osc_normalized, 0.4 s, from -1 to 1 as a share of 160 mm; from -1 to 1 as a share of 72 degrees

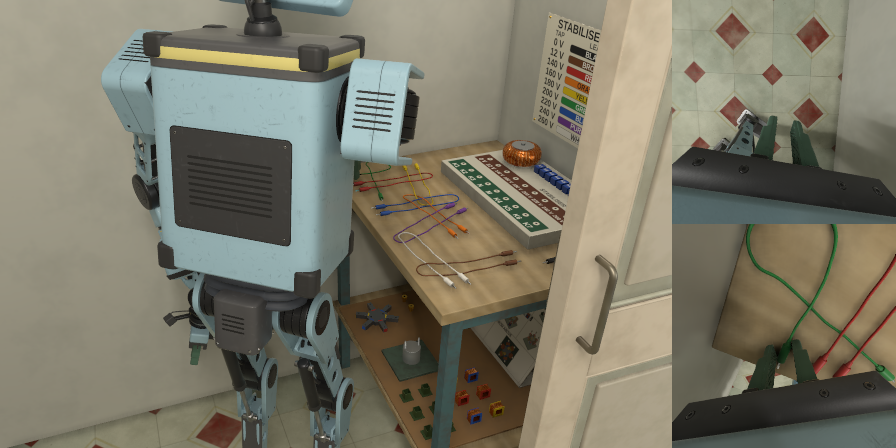R 553 5 833, 0 -1 -100, -19 -98 1, 24. L 34 288 474, -15 21 -97, 88 47 -4, 20. Base. Camera -1054 -537 1682, 80 30 -52, 34 -94 -2

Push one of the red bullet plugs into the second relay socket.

[0.000, -0.001, 0.163, 0.000, 0.000, 0.000, 0.57, 0.000, 0.000, 0.000, 0.000, 0.000, 0.000, 0.63, 0.000, 0.000, 0.000]
